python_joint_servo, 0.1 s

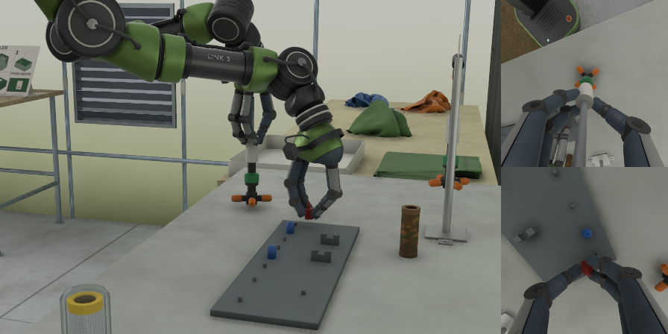R joints -14 26 56 -31 -65 -115, 635 -127 45, -7 7 -99, -74 67 10, 6, tips 0 -11 145, 12 11 147, -12 11 147. L joints -29 15 88 -36 -90 -110, 544 33 143, -2 -4 -100, 70 71 -4, 10, tips 0 17 145, 12 -14 146, -12 -6 145. Torso joints 820. Base. Camera 454 -1258 380, 6 97 -22, 100 -6 1
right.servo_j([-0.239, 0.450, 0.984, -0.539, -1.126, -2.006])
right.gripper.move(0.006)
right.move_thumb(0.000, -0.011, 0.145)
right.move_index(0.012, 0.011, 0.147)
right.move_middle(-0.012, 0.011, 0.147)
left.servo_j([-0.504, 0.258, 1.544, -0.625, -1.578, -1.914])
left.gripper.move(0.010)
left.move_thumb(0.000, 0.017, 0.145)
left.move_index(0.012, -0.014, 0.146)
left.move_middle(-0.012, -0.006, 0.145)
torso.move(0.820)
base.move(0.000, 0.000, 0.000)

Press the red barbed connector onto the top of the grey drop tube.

right.gripper.move(0.000)
right.move_thumb(0.000, -0.005, 0.143)
right.move_index(0.012, 0.005, 0.145)
right.move_middle(-0.012, 0.006, 0.145)
left.servo_j([-0.502, 0.255, 1.528, -0.624, -1.562, -1.905])
left.gripper.move(0.000)
left.move_thumb(0.000, -0.014, 0.128)
left.move_index(0.012, 0.017, 0.128)
left.move_middle(-0.012, 0.007, 0.139)
